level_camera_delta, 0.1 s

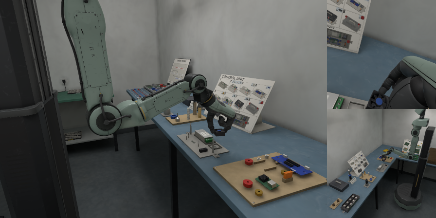R 226 347 855, -2 97 24, 100 0 7, 20, tips 20 29 148, 20 82 150, 8 54 76, -14 51 67. Base. Camera 1255, -1 27 96, 100 5 0

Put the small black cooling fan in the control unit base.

R495525531501478501485t501515497i502486497m500500500r500500500
